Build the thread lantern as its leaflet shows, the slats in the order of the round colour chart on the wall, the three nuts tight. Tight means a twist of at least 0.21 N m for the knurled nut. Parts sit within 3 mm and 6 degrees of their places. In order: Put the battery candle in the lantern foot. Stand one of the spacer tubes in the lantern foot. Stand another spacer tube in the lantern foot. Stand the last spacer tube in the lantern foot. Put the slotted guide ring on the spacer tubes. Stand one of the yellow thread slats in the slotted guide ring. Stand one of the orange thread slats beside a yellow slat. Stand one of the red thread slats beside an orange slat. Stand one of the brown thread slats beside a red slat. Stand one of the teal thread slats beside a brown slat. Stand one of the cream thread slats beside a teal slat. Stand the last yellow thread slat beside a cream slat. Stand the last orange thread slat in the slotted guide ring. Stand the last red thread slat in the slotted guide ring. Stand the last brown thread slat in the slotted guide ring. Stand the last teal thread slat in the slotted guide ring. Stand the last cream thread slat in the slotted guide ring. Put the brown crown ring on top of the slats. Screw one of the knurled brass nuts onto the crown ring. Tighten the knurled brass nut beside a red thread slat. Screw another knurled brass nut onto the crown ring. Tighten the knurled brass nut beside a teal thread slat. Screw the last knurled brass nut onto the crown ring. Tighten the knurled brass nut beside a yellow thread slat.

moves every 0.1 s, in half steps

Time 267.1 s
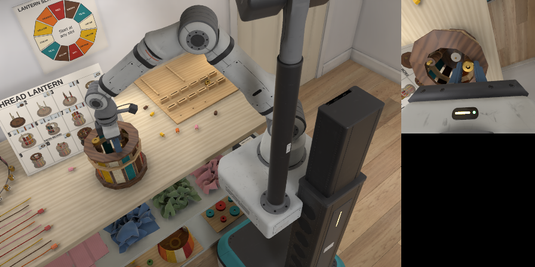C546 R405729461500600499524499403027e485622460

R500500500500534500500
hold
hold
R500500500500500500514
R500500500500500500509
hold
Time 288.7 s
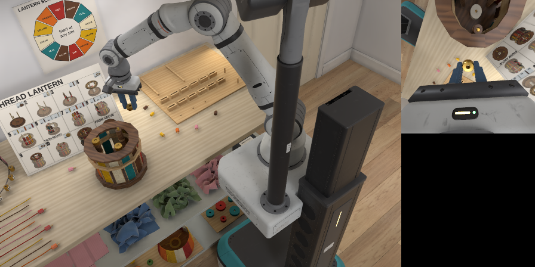C546 R412719497500600500402500520026e491619474

R434520415498472501500
R454526441498484501500
R476530467
R493520490
R499508498500500500500
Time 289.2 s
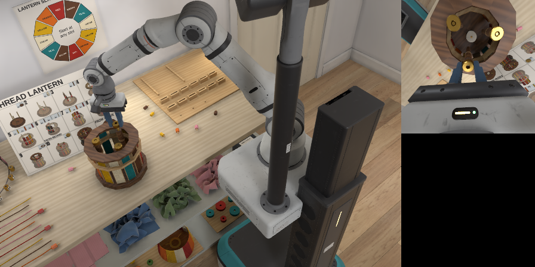C546 R402724484500600499400500506026e483624469

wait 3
R501498502
hold
R501500502
R501500502
hold
hold
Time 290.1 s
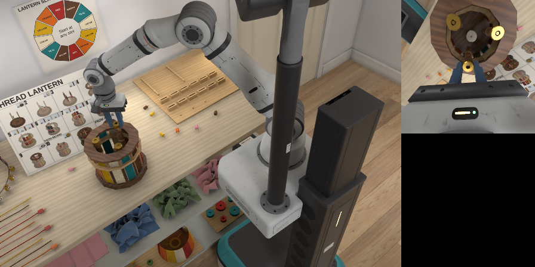C546 R402725484500600499400500506026e483624470

hold
R500504500
R499510498500492500500
R499510498500468500500
R500508500500440500500
R500504500501418502500
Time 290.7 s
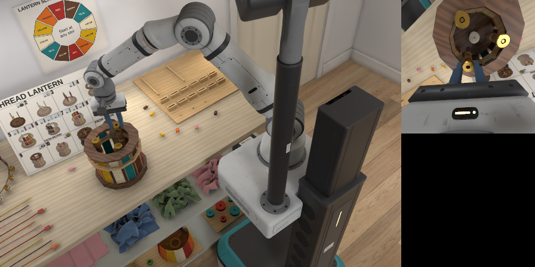C546 R402727484500600499402500478026e482625470

R500504500499408503500
R500502500500404500500
R501504502500404500500
R500504500500410500500
R502504499500424500500
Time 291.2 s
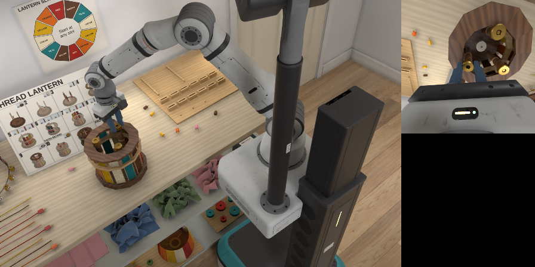C546 R402728484500600500448500415026e482625470

R500506500500454500500
R500510500500480500500
hold
hold
R500504500500550500500
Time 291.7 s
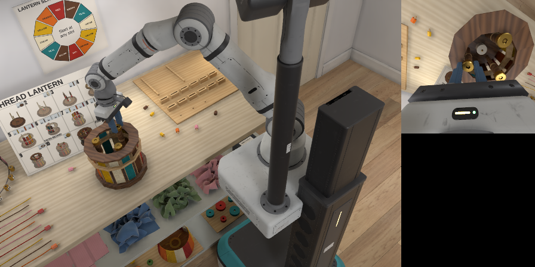C546 R402729484500600500459500409026e482625470

R500504500500600500500
R500504500500630500500
R500504500500632500500
R500504500502634499500
R500504500502634499500
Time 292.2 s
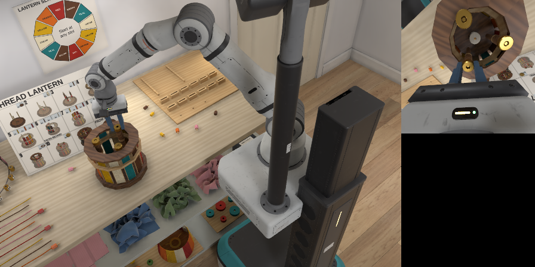C546 R402729484500600499400500493026e482625470

R500504500502634499500
R500504500500632500500
R500504500502632499500
R500504500502632499500
R500504500500634500500
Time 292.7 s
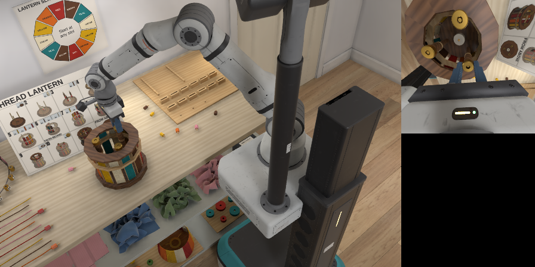C546 R402729484500600500450500587026e482625470

R500504500500634500500
R500504500500634500500
R500502500502632499500
R500502500502632499500
R500502500502632499500
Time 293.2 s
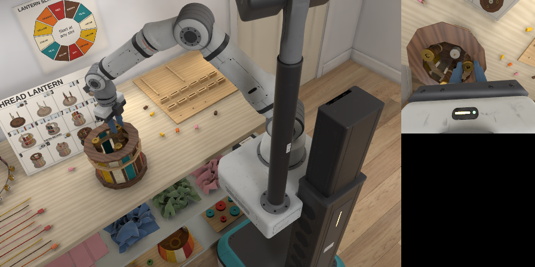C546 R402729484500600499557501582026e481625470

R500502500503634501500
R500502500503632501500
R500502500502632499500
R500502500500632500500
R500502500500632500500
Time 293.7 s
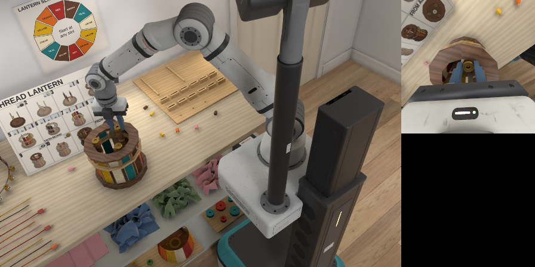C546 R402729484500600499598500483026e482625470

R500502500500632500500
R500502500502630499500
R500502500502630499500
R500502500500630500500
R500502500500624500500
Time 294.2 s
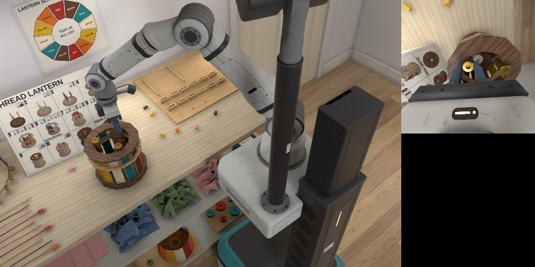C546 R402729484500600499527499404026e482625470

R500502500500582500500
hold
R500502500502506499500
hold
hold
hold
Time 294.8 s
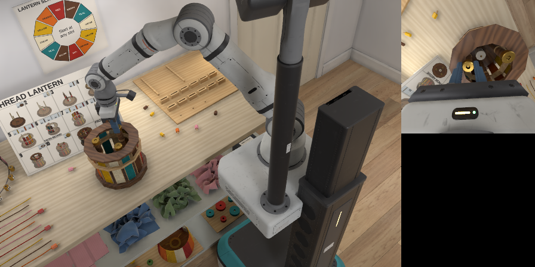C546 R402729484500600499502499400026e481625470

R500502500500498500515
R500502500500498500509
hold
hold
R500500500500472500500
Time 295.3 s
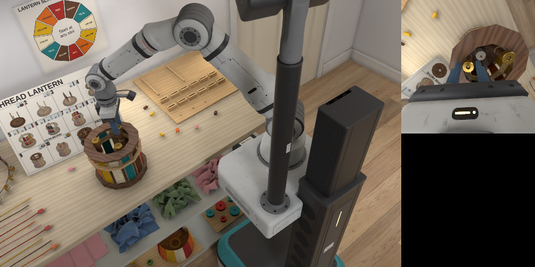C546 R402729484500600499503499400035e481625470

R500500500500426500500
R500500500500388500500
R500498500500372500500
R500498500498368501500
R500498500498368501500
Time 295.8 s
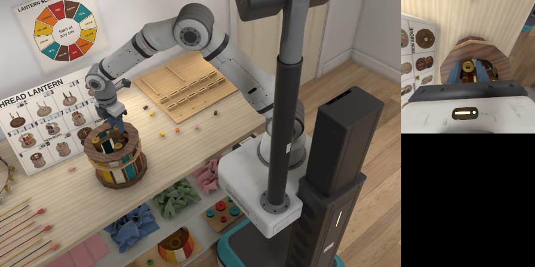C546 R402729484500600499585500448035e481625470

R501500502500370500500
R500500500500370500500
R500500500499370498500
R500500500499370498500
R500500500500370500500
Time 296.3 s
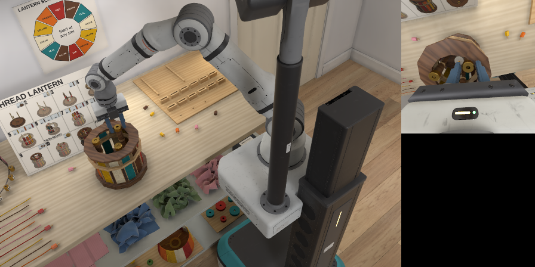C546 R402729484500600500584500554035e481625470

R502498499500370500500
R500498500500370500500
R500498500499370498500
R500500500499370498500
R500500500499370498500
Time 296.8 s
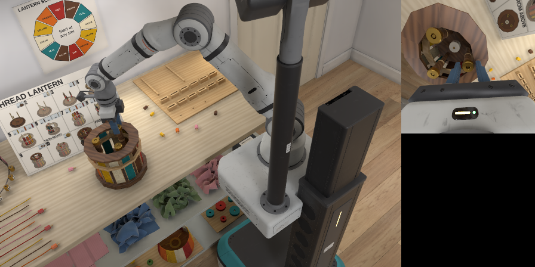C546 R402729484500600500488500599035e481625470

R500500500498368501500
R500500500498368501500
R500500500500370500500
R500498500500370500500
R500498500500370500500
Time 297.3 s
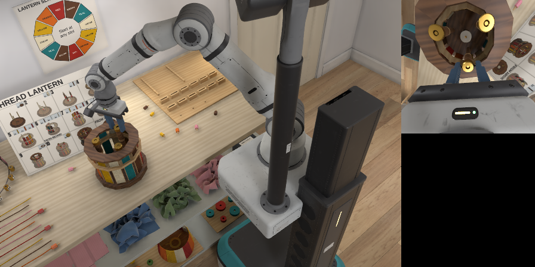C546 R402729484500600500405500531035e481625470

R501498502500370500500
R502500499500370500500
R499500498500370500500
R500500500499370498500
R500498500499370498500
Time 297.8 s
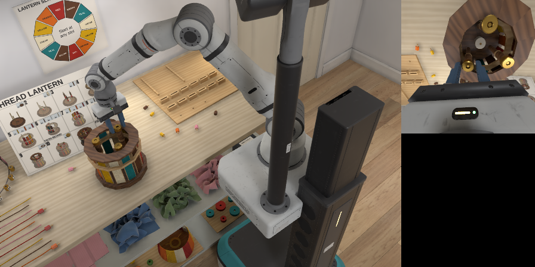C546 R402729484500600500431500428035e481625470

R500500500498396501500
R500500500498444501500
hold
R500500500500498500500
hold
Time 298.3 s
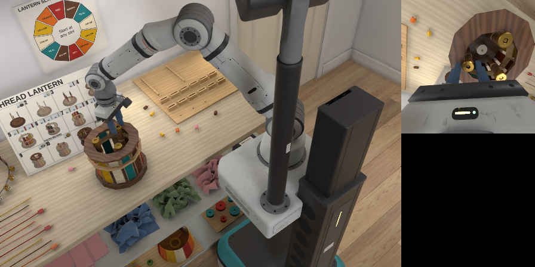C546 R402729484500600499461500408035e481625470

hold
R500498500
hold
hold
R499500498
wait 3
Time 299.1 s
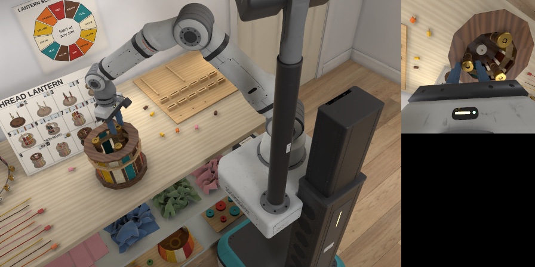C546 R402729484500600499461499408035e481625470

R500500500500500500486
hold
hold
hold
R502500499500508500500
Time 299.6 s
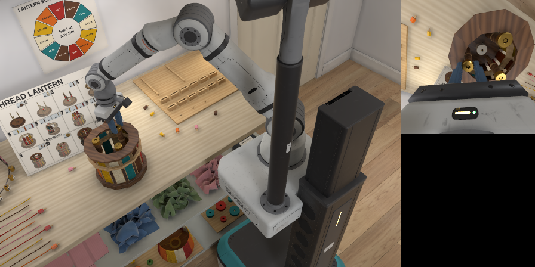C546 R402729484500600500460500408027e481625470

R502500499500550500492
R502500499500596500500
R501500497500624500500
R501500497502632499500
R499500498502632499500
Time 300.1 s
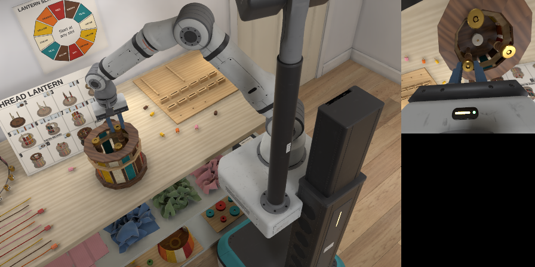C546 R402729484500600500404500472027e481625470

R499500498502632499500
R499500498500632500500
R499500498500632500500
R499500498500630500500
R499498498500630500500
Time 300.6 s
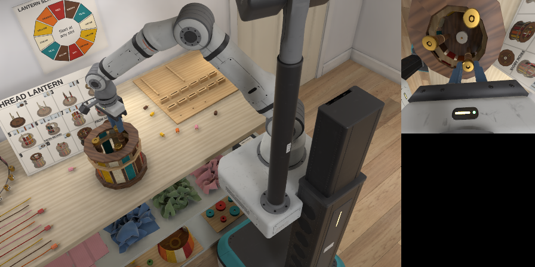C546 R402729484500600499433500574027e481625470

R499498498500632500500
R499498498502632499500
R497498499502632499500
R497498499503632501500
R497498499501632502500
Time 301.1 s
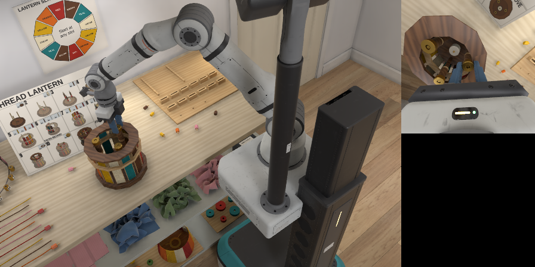C546 R402729484501600499538500592027e481625470

R497498499501630502500
R498498501501630502500
R498498501503630501500
R498498501503632501500
R498498501502630499500
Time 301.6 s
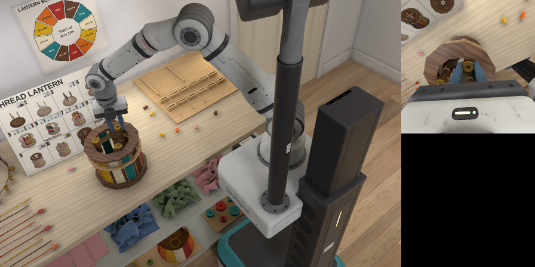C546 R402729484500600499600500505027e481625470

R500498500502630499500
R500498500502630499500
R500498500502632499500
R500498500501632502500
R500498500501630502500
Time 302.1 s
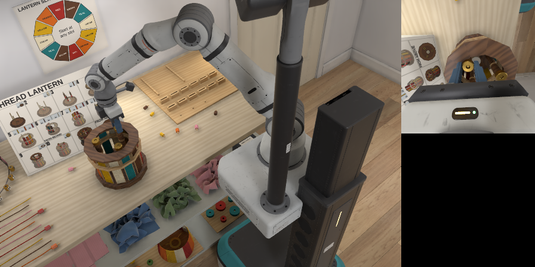C546 R402729484500600499548499412027e481625470

R500498500501622502500
R500498500502580499500
R500498500502534499500
hold
hold
R500498500501500502514
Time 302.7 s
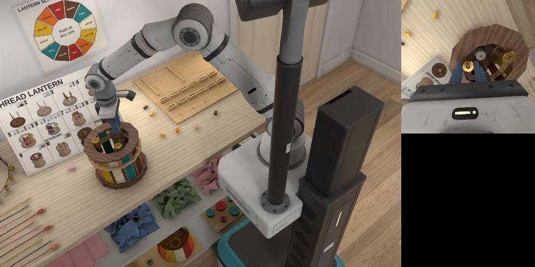C546 R402729484500600499503499400027e481625470

R500498500501500502508
hold
hold
R502500499500492500500
R502500499500450500500
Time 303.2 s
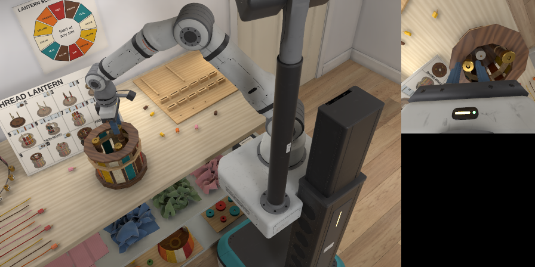C546 R402729484500600500504500400035e482625470

R500500500500404500500
R500500500500376500500
R500500500499370498500
R500500500499370498500
R500500500500370500500
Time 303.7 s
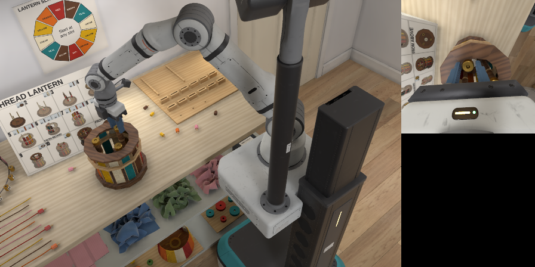C546 R402729484500600500585500447035e481625470

R500500500498370501500
R500498500497370499500
R500500500499370498500
R500500500500368500500
R502500499500368500500
